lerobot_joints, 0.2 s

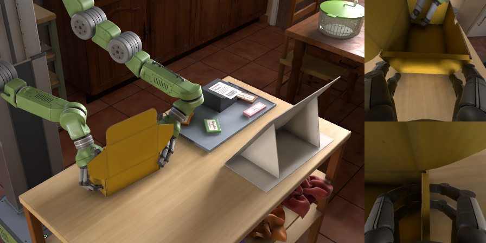R joints -17 -25 77 34 0 -62 136, 593 -98 18, 58 -6 -81, -10 -99 0, 5, tips 19 -9 128, 18 12 129, -18 11 130, -18 -10 127. L joints 13 27 32 16 85 -115 15, 576 125 31, -7 -76 -64, -100 9 0, 126, tips 19 77 145, 18 -76 145, -18 -63 149, -18 64 149. Torso joints 745. Base. Camera 1498 -717 1068, -55 60 -59, 73 69 3
{"right_j1.pos": -17.3, "right_j2.pos": -25.4, "right_j3.pos": 77.2, "right_j4.pos": 33.7, "right_j5.pos": 0.3, "right_j6.pos": -62.4, "right_j7.pos": 136.0, "right_grip.pos": 4, "right_thumb_x.pos": 18.6, "right_thumb_y.pos": -8.9, "right_thumb_z.pos": 128.1, "right_index_x.pos": 18.4, "right_index_y.pos": 11.7, "right_index_z.pos": 128.9, "right_middle_x.pos": -18.4, "right_middle_y.pos": 11.0, "right_middle_z.pos": 129.8, "right_ring_x.pos": -18.4, "right_ring_y.pos": -10.0, "right_ring_z.pos": 127.2, "left_j1.pos": 13.0, "left_j2.pos": 27.1, "left_j3.pos": 31.9, "left_j4.pos": 16.4, "left_j5.pos": 85.2, "left_j6.pos": -115.4, "left_j7.pos": 15.3, "left_grip.pos": 100, "left_thumb_x.pos": 18.7, "left_thumb_y.pos": 77.1, "left_thumb_z.pos": 144.9, "left_index_x.pos": 18.4, "left_index_y.pos": -75.8, "left_index_z.pos": 145.2, "left_middle_x.pos": -18.4, "left_middle_y.pos": -63.4, "left_middle_z.pos": 149.2, "left_ring_x.pos": -18.4, "left_ring_y.pos": 63.6, "left_ring_z.pos": 149.1, "t1.pos": 744.9, "forward.pos": 0.0, "left.pos": 0.0, "turn_left.pos": 0.0}

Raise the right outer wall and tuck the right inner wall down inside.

{"right_j1.pos": -17.5, "right_j2.pos": -26.7, "right_j3.pos": 75.7, "right_j4.pos": 35.2, "right_j5.pos": -2.8, "right_j6.pos": -58.3, "right_j7.pos": 136.4, "right_grip.pos": 0, "right_thumb_x.pos": 18.5, "right_thumb_y.pos": -0.7, "right_thumb_z.pos": 122.6, "right_index_x.pos": 18.4, "right_index_y.pos": -4.5, "right_index_z.pos": 118.4, "right_middle_x.pos": -18.4, "right_middle_y.pos": -7.5, "right_middle_z.pos": 116.4, "right_ring_x.pos": -18.4, "right_ring_y.pos": 3.3, "right_ring_z.pos": 119.3, "left_j1.pos": 13.0, "left_j2.pos": 27.1, "left_j3.pos": 31.7, "left_j4.pos": 16.5, "left_j5.pos": 85.0, "left_j6.pos": -115.1, "left_j7.pos": 15.3, "left_grip.pos": 96, "left_thumb_x.pos": 18.7, "left_thumb_y.pos": 70.6, "left_thumb_z.pos": 146.9, "left_index_x.pos": 17.4, "left_index_y.pos": -69.7, "left_index_z.pos": 147.3, "left_middle_x.pos": -18.4, "left_middle_y.pos": -66.9, "left_middle_z.pos": 147.9, "left_ring_x.pos": -18.4, "left_ring_y.pos": 68.7, "left_ring_z.pos": 148.1, "t1.pos": 744.6, "forward.pos": 0.0, "left.pos": 0.0, "turn_left.pos": 0.0}
